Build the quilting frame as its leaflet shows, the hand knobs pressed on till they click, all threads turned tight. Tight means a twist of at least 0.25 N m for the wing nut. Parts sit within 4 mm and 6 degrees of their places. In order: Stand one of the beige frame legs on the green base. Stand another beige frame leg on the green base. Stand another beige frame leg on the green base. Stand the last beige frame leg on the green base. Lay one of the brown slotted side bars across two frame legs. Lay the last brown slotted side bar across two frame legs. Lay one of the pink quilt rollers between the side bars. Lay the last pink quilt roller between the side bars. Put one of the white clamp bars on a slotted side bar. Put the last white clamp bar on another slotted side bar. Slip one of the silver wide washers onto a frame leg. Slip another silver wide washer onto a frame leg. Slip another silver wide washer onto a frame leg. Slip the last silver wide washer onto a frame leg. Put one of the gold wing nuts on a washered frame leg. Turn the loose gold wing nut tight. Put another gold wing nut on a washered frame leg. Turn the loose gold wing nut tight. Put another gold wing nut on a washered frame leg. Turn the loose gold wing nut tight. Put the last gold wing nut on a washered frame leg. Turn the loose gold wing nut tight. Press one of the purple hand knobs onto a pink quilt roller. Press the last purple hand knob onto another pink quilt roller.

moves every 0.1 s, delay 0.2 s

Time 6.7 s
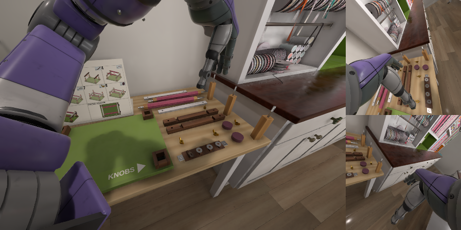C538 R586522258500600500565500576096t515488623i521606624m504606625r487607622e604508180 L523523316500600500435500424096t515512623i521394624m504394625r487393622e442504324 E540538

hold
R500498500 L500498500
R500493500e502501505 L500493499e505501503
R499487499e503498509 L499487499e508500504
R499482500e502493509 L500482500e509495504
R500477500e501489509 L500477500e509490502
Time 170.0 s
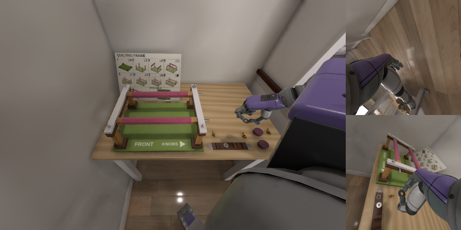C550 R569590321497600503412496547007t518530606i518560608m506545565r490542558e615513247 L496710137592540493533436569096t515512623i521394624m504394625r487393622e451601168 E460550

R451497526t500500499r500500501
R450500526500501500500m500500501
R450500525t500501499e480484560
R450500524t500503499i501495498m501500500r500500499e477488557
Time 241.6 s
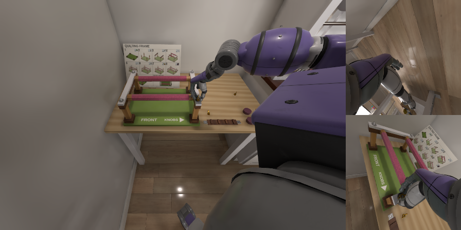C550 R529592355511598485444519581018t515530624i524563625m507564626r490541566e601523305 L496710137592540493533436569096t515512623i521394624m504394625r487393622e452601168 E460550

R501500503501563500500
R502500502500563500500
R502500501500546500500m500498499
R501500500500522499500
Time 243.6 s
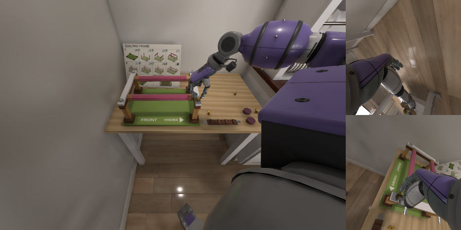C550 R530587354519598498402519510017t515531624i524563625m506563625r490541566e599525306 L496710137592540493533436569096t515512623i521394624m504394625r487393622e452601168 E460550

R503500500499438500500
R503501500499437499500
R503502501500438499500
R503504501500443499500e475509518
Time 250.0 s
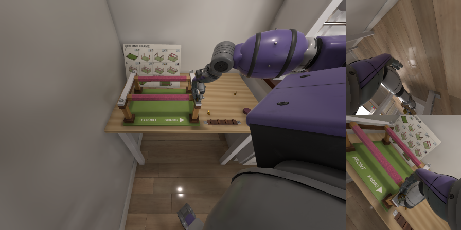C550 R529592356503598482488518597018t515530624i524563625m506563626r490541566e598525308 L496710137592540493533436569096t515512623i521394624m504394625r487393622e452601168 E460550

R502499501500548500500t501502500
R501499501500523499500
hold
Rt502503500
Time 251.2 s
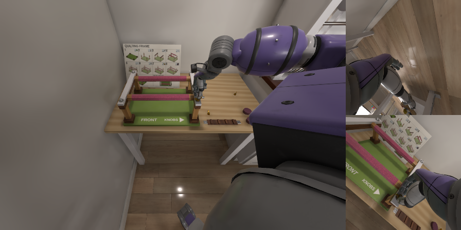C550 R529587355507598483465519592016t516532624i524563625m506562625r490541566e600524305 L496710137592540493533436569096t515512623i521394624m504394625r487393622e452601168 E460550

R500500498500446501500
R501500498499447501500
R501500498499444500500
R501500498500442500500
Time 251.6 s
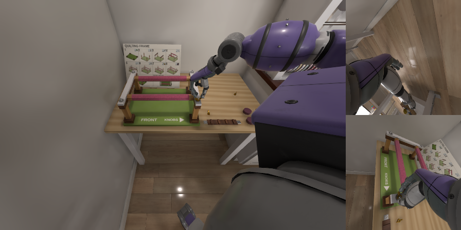C550 R529587355516598491415518549017t515531624i524563625m506563625r490541566e601522304 L496710137592540493533436569096t515512623i521394624m504394625r487393622e452601168 E460550

R502500498500439500500
R503500499500439500500
R503500500499438500500
R503500500499438499500
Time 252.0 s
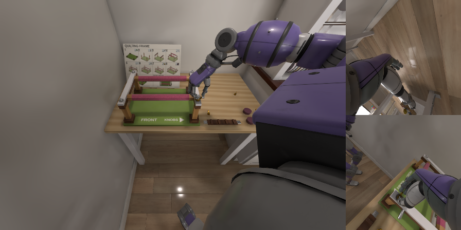C550 R530587354518598506406519470017t515531624i524563625m506563625r490541566e596527310 L496710137592540493533436569096t515512623i521394624m504394625r487393622e452601168 E460550

R503502501500436499500e472515522
R503504501500440499500
R502509501500460499500
R501516501500485498500
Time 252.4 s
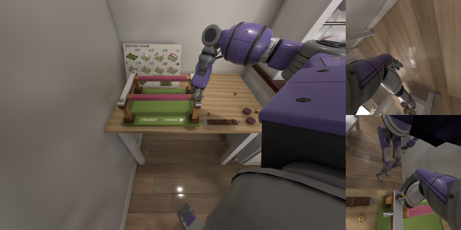C550 R531588355504598517473518406017t515531624i524563625m506563625r490541566e584535321 L496710137592540493533436569096t515512623i521394624m504394625r487393622e452601168 E460550

R500513500501519498500
R498506499501545499500
R498500499501559500500
R498500499500563501500
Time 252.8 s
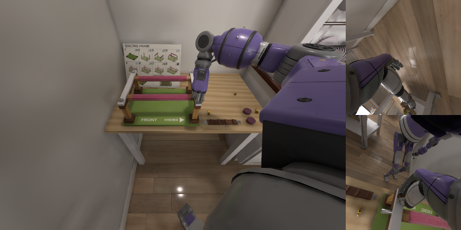C550 R531592355506598517469519407017t515531624i524563625m506563625r490541566e583536321 L496710137592540493533436569096t515512623i521394624m504394625r487393622e452601168 E460550

R497499500500564501500m500499500
R497499501500563501500
R498500502500561501500
R498500502501559501500m500499500e517485481
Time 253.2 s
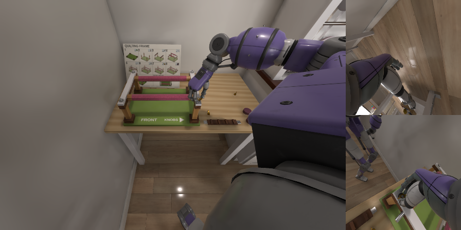C550 R530592354519598505405519475018t514530624i524563625m506564625r490541566e595528311 L496710137592540493533436569096t515512623i521394624m504394625r487393622e452601168 E460550

R498500502501557501500
R499499503501554501500m500498500
R500499503500551501500t502501500
R499500503500551500500
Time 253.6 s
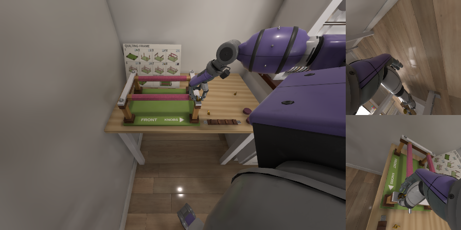C550 R529592355517598492412519543019t514530624i524563625m506564625r490541566e600524306 L496710137592540493533436569096t515512623i521394624m504394625r487393622e451601168 E460550

R500500503500552500500t501502500
R500500503501556500500t501502500
R501500502501560500500
R502500502501562500500
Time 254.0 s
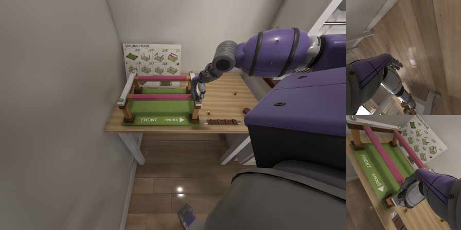C550 R529592355507598482464519591018t515530625i524563625m507563626r490541566e600523306 L496710137592540493533436569096t515512623i521394624m504394625r487393622e451601168 E460550

R502500502500560500500
R501500502500541500500
Rt501502499
hold
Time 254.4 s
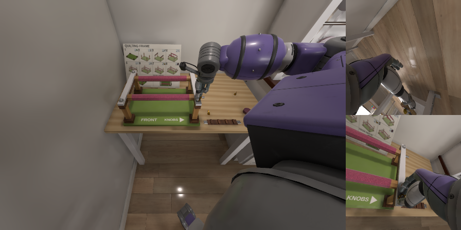C550 R529592356492598484543518588018t515530625i524563625m507563626r490541566e594530313 L496710137592540493533436569096t515512623i521394624m504394625r487393622e451601168 E460550

Rt502503499
R500499500500498500500
R499495499500478500500m499498499
R498491498500455500500
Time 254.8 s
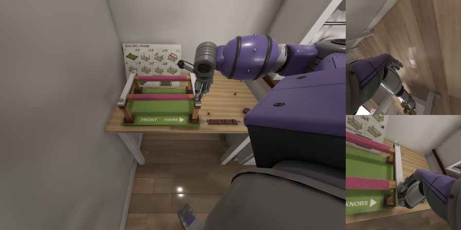C550 R529592356491598484549518585018t515530624i524563625m506563626r490541566e591532315 L496710137592540493533436569096t515512623i521394624m504394625r487393622e451601168 E460550

R498488498499441500500m500500499e523479477
R499489497499437500500t499500500m501501500
R499492497500440501500t499499501
R499496497500443501500m500501501
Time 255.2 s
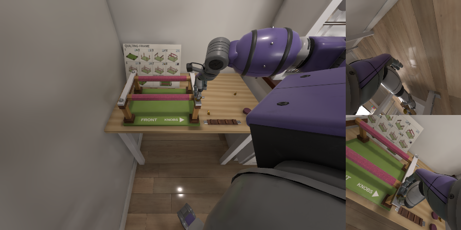C550 R529588356503598481490519598015t516532624i524563625m506562624r490541566e597526309 L496710137592540493533436569096t515512623i521394624m504394625r487393622e451601168 E460550

R500499498500446501500t499499500
R501500498500445501500
R501500498500446500500
R501500498500443500500
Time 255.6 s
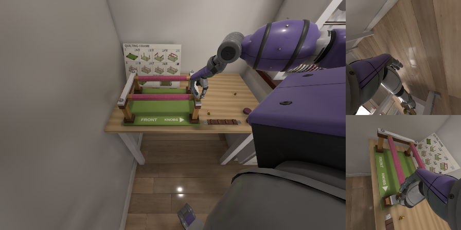C550 R529587355515598489422519560017t515531624i524563625m506563625r490541566e601522304 L496710137592540493533436569096t515512623i521394624m504394625r487393622e451601167 E460550

R501500498500441500500
R502500499500438500500
R503500499500438500500
R503500500499438500500
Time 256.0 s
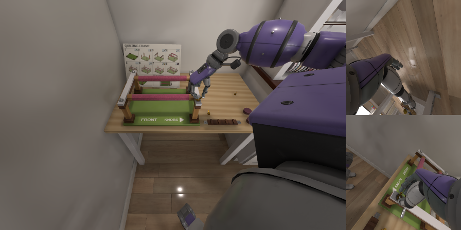C550 R530587354518598504403519485017t515531624i524563625m506563625r490541566e598525308 L496710137592540493533436569096t515512623i521394624m504394625r487393622e451601167 E460550

R503501500499437499500e472516524
R503502501500438499500
R503504502501446499500
R502512501500466498500
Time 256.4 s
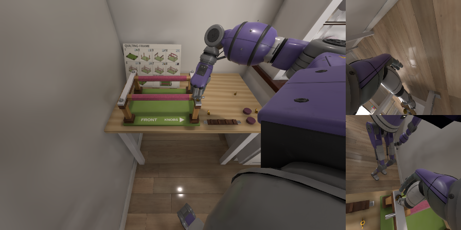C550 R531587355506598517459518410017t515531624i524563625m506563625r490541566e585534320 L496710137592540493533436569096t515512623i521394624m504394625r487393622e451601168 E460550

R501516501
R501511500
R500504500
hold
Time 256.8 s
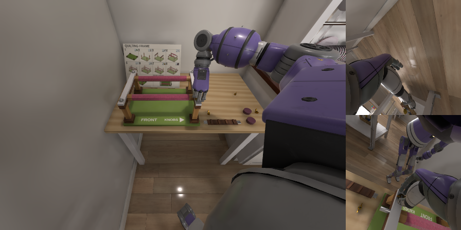C550 R531592355502598518488518402017t515531624i524563625m506563625r490541566e581537322 L496710137592540493533436569096t515512623i521394624m504394625r487393622e451601168 E460550

hold
R499500500500523500500
R498500499501545500500
R498500499501557501500
R498500499500557501500
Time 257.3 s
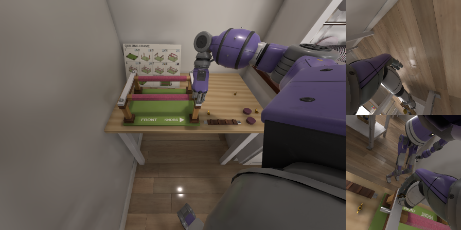C550 R531592355507598517468518407017t515531624i524563625m506563625r490541566e585536320 L496710137592539493533436569096t515512623i521394624m504394625r487393622e452601168 E460550

R497499500500558501500t501500500
R497499501500559501500
R498500502500558501500
R498500502500557501500t502501500m500499499
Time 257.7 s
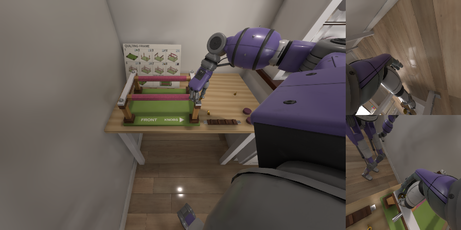C550 R530592354517598510416519450018t514530624i524563625m506564626r490541566e592531314 L496710137592540493533436569096t515512623i521394624m504394625r487393622e451601168 E460550

R498500503501557501500e515488483
R499499503501553501500m500498499
R499499503501544501500t502502500
R500500502500535501500
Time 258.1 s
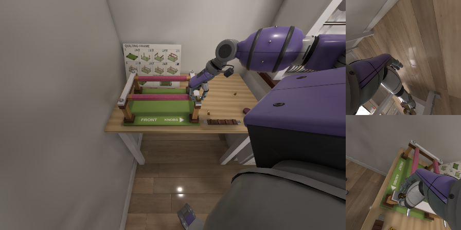C550 R529592355518598493409519536019t514529624i524563625m507564625r490541566e600524306 L496710137592540493533436569096t515512623i521394624m504394625r487393622e452601168 E460550

R500500502500530501500t503503500m499497499
R500499502500528500500
R500500502500528500500
R500500502501529500500t504504499m499496499
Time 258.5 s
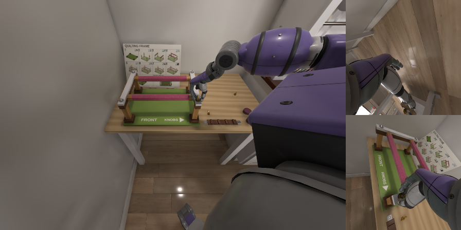C550 R529592355512598487433518572020t514529625i524563625m507564625r490541566e601523305 L496710137592540493533436569096t515512623i521394624m504394625r487393622e452601168 E460550

R501500501500528500500
R501500502500529500500t505505499
R501500502500529500500t506506499m499495499
R501500501500528499500
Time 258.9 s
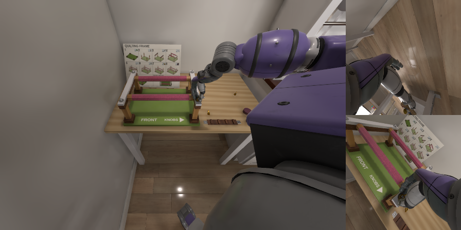C550 R529592355505598483470518594020t513529625i524563625m507565626r490541566e599524307 L496710137592540493533436569096t515512623i521394624m504394625r487393622e452601168 E460550

R501500501500523499500t507507499m498495498
R501500501500516500500t508507499m498494498
R501500500500511500500t509508499
R501500500500510500500t510509498m499494497
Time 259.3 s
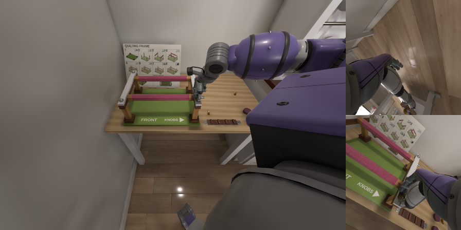C550 R529592356500598482502518598021t511528625i524563625m507565626r490541566e597527309 L496710137592540493533436569096t515512623i521394624m504394625r487393622e452601168 E460550

R500500500500497500500t511509498m499493497
Rt512510498
Rt512510498m499493497
hold
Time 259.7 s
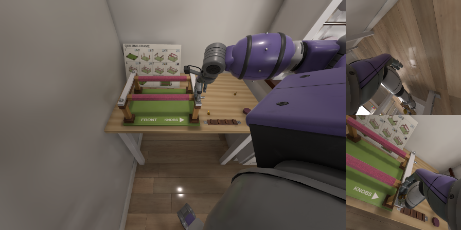C550 R529592356498598482509518598020t512528625i524563625m506565626r490541566e597527310 L496710137592540493533436569096t515512623i521394624m504394625r487393622e452601168 E460550

Rt511511497
R500499500500504500500m499492497
R501499501499510499500t512511497
R501499501499513499500t512511497
Rt512512497
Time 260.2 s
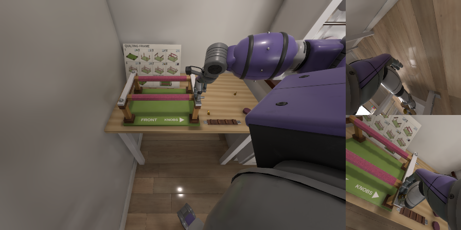C550 R529592356498598482507518598020t513529625i524563625m507565626r490541566e597527310 L496710137592540493533436569096t515512623i521394624m504394625r487393622e452601168 E460550

Rt513512497m498491497
Rt513513497
hold
Rt514513496i500501500
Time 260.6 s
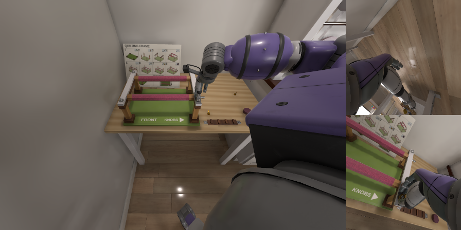C550 R529592356497598482517518597020t513529625i524563625m506565626r490541566e596528311 L496710137592540493533436569096t515512623i521394624m504394625r487393622e452601168 E460550

R501491501500501500500t514507497i500506500m498497497
R502479502500498500500t514500497i500512500m498504497
R507476506501489501500t514498497m498505497
R512487508502477501500t501492500m500507499
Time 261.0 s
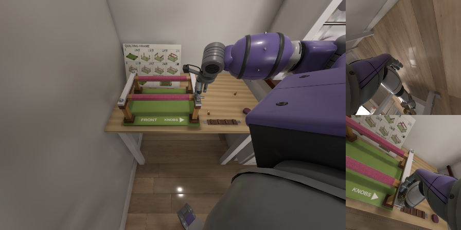C550 R529592356497598482516518597022t514529624i524565625m506566626r490541566e596528311 L496710137592540493533436569096t515512623i521394624m504394625r487393622e452601168 E460550

R517497511503468502500t491490502m502507502
R519501511502464503500t489492502
R519501511502464503500
R519501512503464503500e509493485
